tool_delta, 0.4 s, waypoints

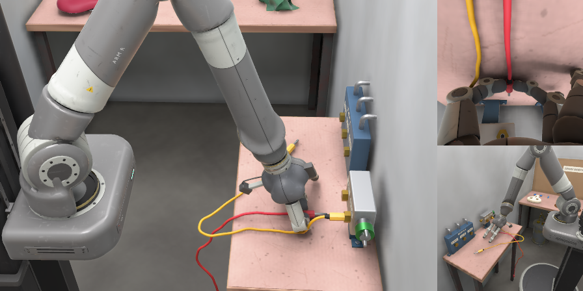R 155 961 874, 37 93 4, 5 -6 100, 9, tips 0 -18 157, 30 119 161, 0 14 159, -30 109 169. Camera 969, -3 65 76, 100 4 0

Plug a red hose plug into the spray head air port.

R494497459500498500491t500516491i500486509m500475483r500489506
